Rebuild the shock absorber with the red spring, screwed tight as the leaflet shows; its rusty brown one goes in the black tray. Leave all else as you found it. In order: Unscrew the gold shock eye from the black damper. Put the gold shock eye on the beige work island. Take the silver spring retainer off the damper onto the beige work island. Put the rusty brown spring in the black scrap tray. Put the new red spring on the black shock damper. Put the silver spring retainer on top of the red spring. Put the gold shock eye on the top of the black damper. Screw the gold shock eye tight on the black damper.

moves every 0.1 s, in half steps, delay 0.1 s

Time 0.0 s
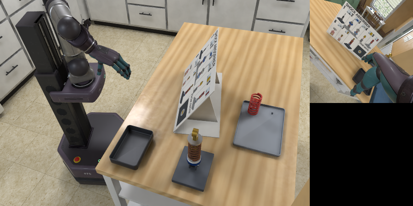C546 R447665458500600500600500491096t515488623i521606624m504606625r487607622l472604602e382632535

hold
R499496502
R499490502e500490500
R500480500e500480500
R500468500e500468500
R500458500e500458500
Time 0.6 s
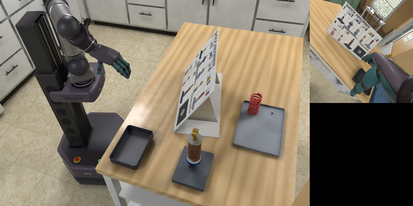C546 R447663458500600500600500491096t515488623i521606624m504606625r487607622l472604602e382630535

R497448500e500452500
R497438500e501448498
R497438500e501448498
R500440500e501448498
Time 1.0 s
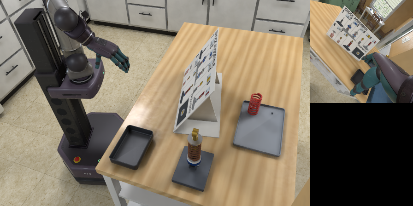C546 R447654458500600500600500491096t515488623i521606624m504606625r487607622l472604602e382621534

R500444500e500448500
R500446500e500448500
R499448502e499448502
R499448502e500448500
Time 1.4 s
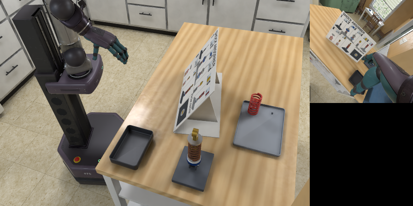C546 R447645458500600500600500491096t515488623i521606624m504606625r487607622l472604602e382615534

R499448502e499448502
R499446502e500448500
R499448502e500448500
R497450500e500448500
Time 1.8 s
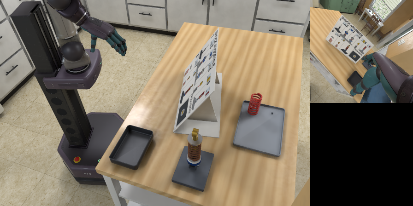C546 R447637458500600500600500491096t515488623i521606624m504606625r487607622l472604602e382606534

R498448499e500448500
R498448499e500448500
R500446500e500448500
R499450502e499448502
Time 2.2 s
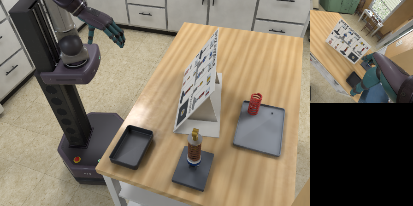C546 R447627458500600500600500491096t515488623i521606624m504606625r487607622l472604602e382595534

R499448502e499448502
R499448502e499448502
R499444502e500448500
R499448502e500448500
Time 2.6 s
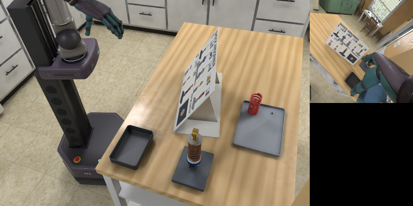C546 R447618458500600500600500491096t515488623i521606624m504606625r487607622l472604602e382586534

R499448502e500448500
R500448500e500448500
R500446500e500448500
R498448499e500448500
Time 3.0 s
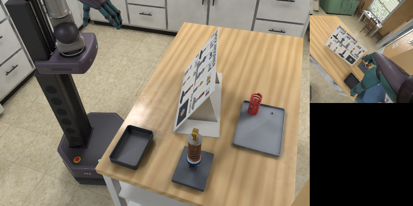C546 R447609458500600500600500491096t515488623i521606624m504606625r487607622l472604602e382577534

R497454500e499448502
R497462500e499448504
R499472502e499460504
hold
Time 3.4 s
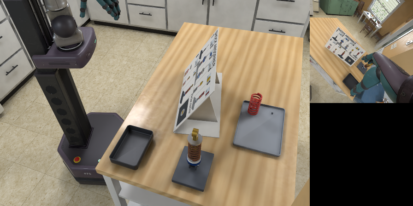C546 R447601458500600500600500491096t515488623i521606624m504606625r487607622l472604602e382568535

hold
hold
hold
B502496497
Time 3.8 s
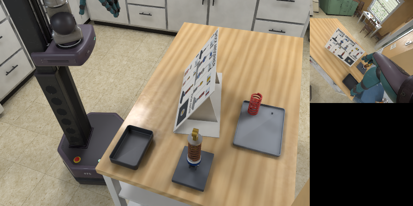C546 R447600458500600500600500491096t515488623i521606624m504606625r487607622l472604602e382567535

B507487492
B514476484
B519465478
B524455472
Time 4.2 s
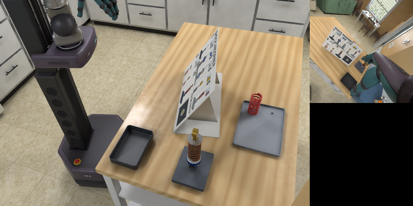C546 R447600447500600500599500487096t515488623i521606624m504606625r487607622l472604602e386567525

B527448467
B530443463
B531440461
B532439461
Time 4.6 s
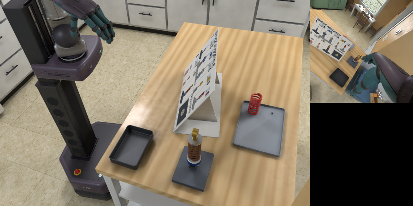C546 R447600419500600500598500479096t515488623i521606624m504606625r487607622l472604602e391567506

B530441462
B528446465
B525452469
B522460474
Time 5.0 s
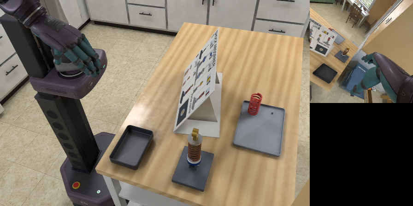C546 R442600382500600500595500468096t515488623i521606624m504606625r487607622l472604602e397567473

B517470481
B511481488
hold
hold
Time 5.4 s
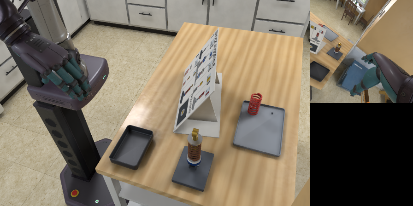C546 R440600370500600500593500464096t515488623i521606624m504606625r487607622l472604602e398567462

hold
hold
hold
hold
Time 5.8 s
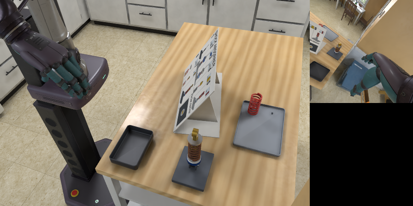C546 R439600371500600500593500464096t515488623i521606624m504606625r487607622l472604602e398567462

hold
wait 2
Rr500499500
Ri501500500m501500500r500480501l501492504
Ri502500500m502500500r501448487l503463506
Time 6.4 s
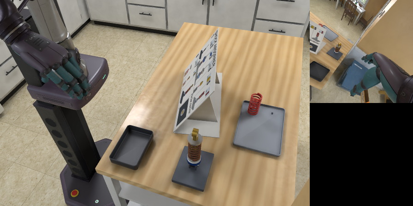C546 R439600371500600500593500464096t515488623i521606624m504606625r487605622l472604602e398567462

Ri502500500r502438457l507439486
Rr502460448l506448460
Rr502488463l504475456
Rr501499488l500497472
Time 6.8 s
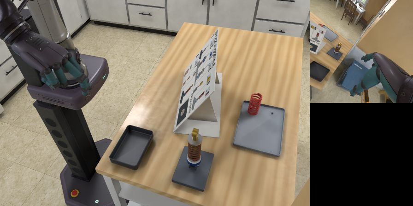C546 R439600371500600500593500464096t515488623i523605624m506606625r490540575l479538578e398567462

Rr500500498l500500492
R502502501t500505501i500493501m500494500r500500497l500501496
R517512504t500512501i500485501m500488500
R537526509t500513501i501486501m500488500
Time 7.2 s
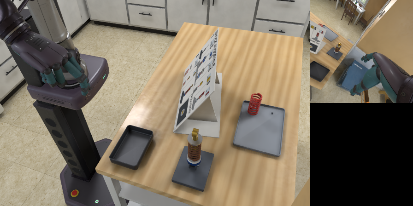C546 R440601371500600500593500464090t515494624i523597626m506600625r490540567l478539560e398567462

R566546514t500513500i501489500m500488500
R587560519t500512500i500489500m500488500
R602572523t500513500i500490500m500488500
R606576524t500512500i500489500m500488500
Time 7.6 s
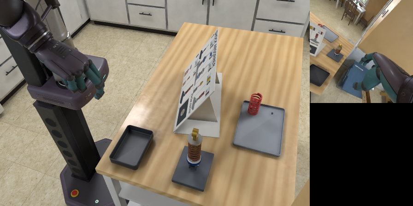C546 R453610374500600500593500464058t515510624i524582626m506584625r490540566l478539560e399567463

R608576525t500511500i500495500m501488500
R608576523t500503500i500494500m501495500
R609576524t500502500m500496500
R608578523t500499500i500499500m500499500
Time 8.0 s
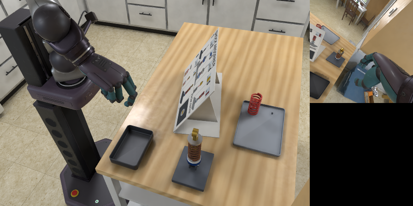C546 R472623377500600500593501464040t515518624i524574626m507574625r490540566l478539560e401568460

R609576524t500509499i499496499m500494499r500501498l501500499
R608576523t500503500i500499500m500499500r500501500l501500500
R609576524t500508499i500495499m500496499r500500499l500500499
R606576524t500498500i500501500m500502500r500500501l500500501
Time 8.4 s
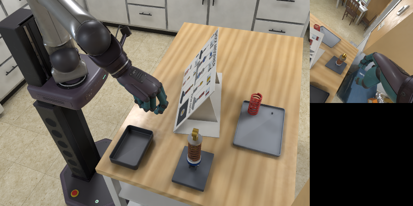C546 R491637381499600500593501464032t515524624i524571625m506570625r490540566l479539559e407569453

R608576525
R606576524
R602578523
R595576520
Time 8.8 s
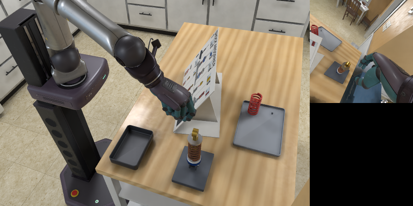C546 R507648385499600500593501464035t515522624i523572625m507572625r490540566l479539560e414572447

R570566515498502499500
R545554511
R521532506
hold
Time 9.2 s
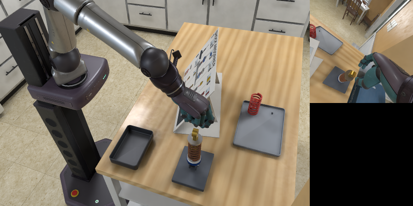C546 R520660387500600500593500463035t515522624i523572625m507572625r490540566l479539560e424577441

hold
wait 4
R494498501
hold
hold
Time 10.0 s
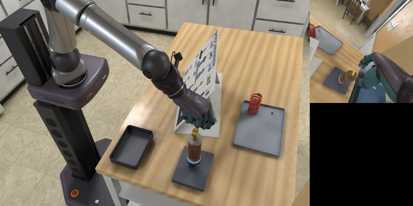C546 R520661387500600500593500463035t515522624i523572625m507572625r490540566l479539560e424577441

hold
R499498502
hold
R499504502
R497516500
R497528500
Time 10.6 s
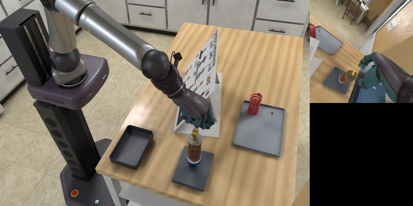C546 R520661387500600500593500463035t515522624i523572625m507572625r490540566l479539560e425577441

R497536500
R497536500
R497536500
R497534500
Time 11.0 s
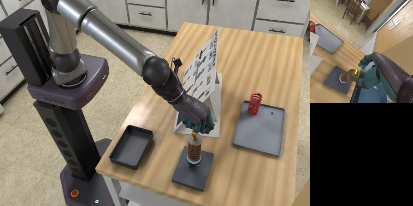C546 R520667387500600500593500463035t515522624i523572625m507572625r490540566l479539560e426578439

R497534500
R497526500
hold
hold
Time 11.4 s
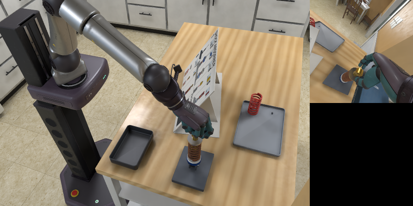C546 R519673387500600500593500463035t515522624i523572625m507572625r490540566l479539560e427579437

R499500502
R499500502
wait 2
Rt500504500i500496500m500496500
hold
Rt500504500i500496500m500496500
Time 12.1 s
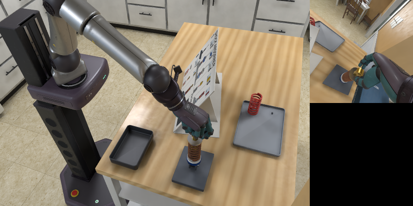C546 R519673387500600500593500463031t515524624i523570625m507570625r490540566l479539560e427580437

Rt500503500i500496500m500496500
Rt500503500i500496500m500496500
Rt500503500i500496500m500496500
Rt500503500i500496500m500496500
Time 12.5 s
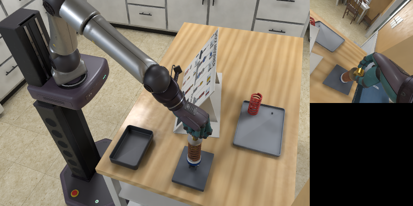C546 R519673387500600500593500463024t515527624i523566625m506566625r490540566l479539560e427580437

Rt500503500i500496500m500496500
Rt500503500i500495500m500496500
Rt500498500i500495500m500495500
Rt500502500i500499500m500499500
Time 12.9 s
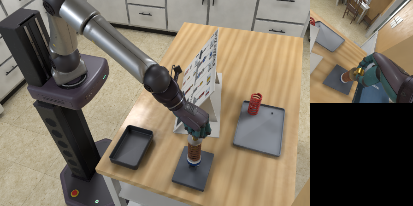C546 R520673387500600500593500463016t516531624i523561626m507561625r490540566l479539560e427580437

Rt501512496i499495497m499495497r500500498l500500498
Rt502524491i498489495m499490494r500500497l500500497
Rt503529487i498485493m499486492l501500497
Rt503526488m499486493r500500497l501501497
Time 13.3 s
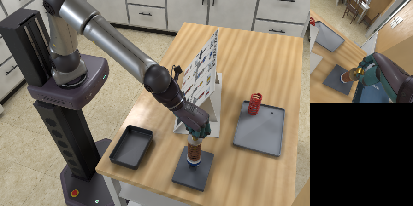C546 R520673387500600500593500463009t515536623i523559625m506559624r490540564l479539558e427580437

Ri497485494m499486493r500500497
R496496502500496500500r500500497l500500498
R497498500500486500500r500500497l500500498
R497498500500470500500l500500498
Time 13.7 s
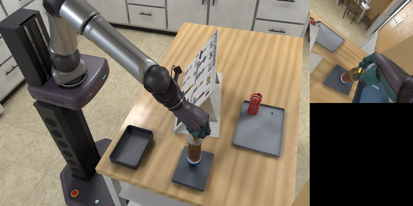C546 R520673387500600500593500464008t515536622i523559624m506559624r490540561l479540555e426580436

R497498500500452500500i498484494r500501497l500501498
R497496500500434500500
R497496500502424501500
R496496502502418501500t500525489i498482493m500489495r499501498l500501499
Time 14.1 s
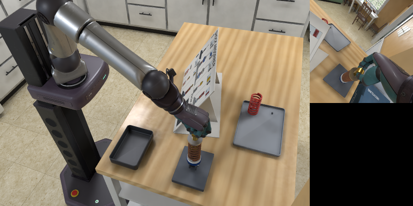C546 R520673387500600499599500487007t518536622i523561625m505557624r491541558l479541552e423583428

R497496503502418501500
R496496505501420498500t494525489i498479492m500493497r499501499l500501499
R495496506502430501500
R493498505502444501500t491524489i499478491r500501499
